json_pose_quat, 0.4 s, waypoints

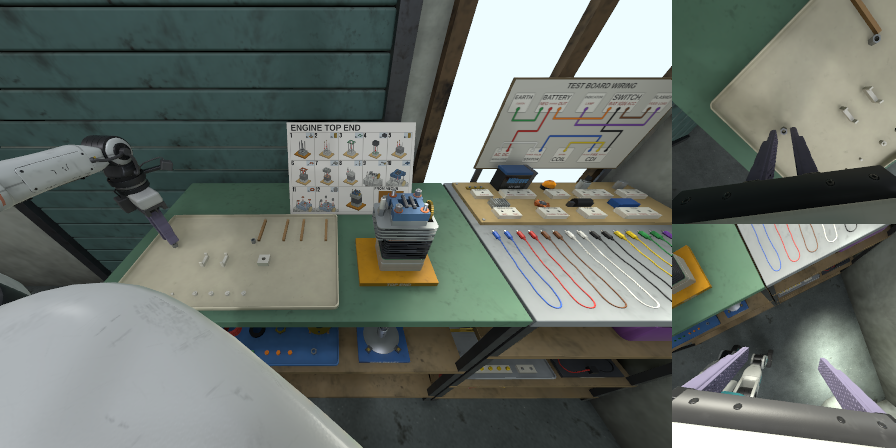R 405 -302 299, 0 0 -100, 0 -100 0, 128. L 249 702 45, 0 -1 -100, 0 -100 1, 24. Base. Head 34 42. Camera 139 47 505, 62 42 -67, 56 -83 0
{"right": {"position": [0.405, -0.302, 0.299], "rotation": [0.001, -1.000, 0.001, 0.000], "gripper": 0.128}, "left": {"position": [0.249, 0.702, 0.045], "rotation": [0.003, 1.000, 0.001, 0.001], "gripper": 0.024}, "base": [0.000, 0.000, 0.000], "head": [0.593, 0.731]}

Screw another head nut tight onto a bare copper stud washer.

{"left": {"position": [0.248, 0.703, 0.022], "rotation": [-0.001, 1.000, -0.016, -0.002]}}
